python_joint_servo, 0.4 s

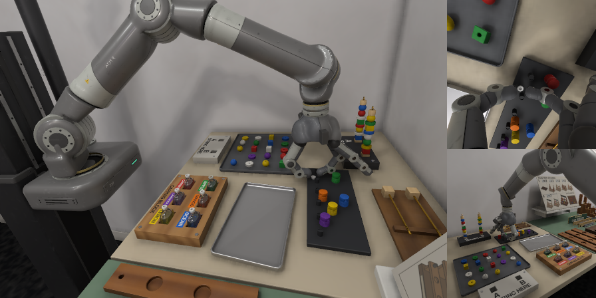R joints -23 45 -29 78 3 71 -39, 714 63 22, 3 0 -100, 98 18 3, 14, tips 0 -20 158, 30 125 157, 0 17 160, -30 124 157. Torso joints 609. Base. Camera 606 -521 391, -20 88 -43, 98 17 -11
arm.servo_j([-0.410, 0.787, -0.501, 1.363, 0.058, 1.247, -0.678])
arm.gripper.move(0.014)
arm.move_thumb(0.000, -0.020, 0.158)
arm.move_index(0.030, 0.125, 0.157)
arm.move_middle(0.000, 0.017, 0.160)
arm.move_ring(-0.030, 0.124, 0.157)
torso.move(0.609)
base.move(0.000, 0.000, 0.000)

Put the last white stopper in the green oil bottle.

arm.servo_j([-0.408, 0.790, -0.498, 1.371, 0.067, 1.230, -0.675])
arm.gripper.move(0.013)
arm.move_thumb(0.000, -0.018, 0.158)
arm.move_middle(0.000, 0.015, 0.160)
arm.move_ring(-0.030, 0.125, 0.157)
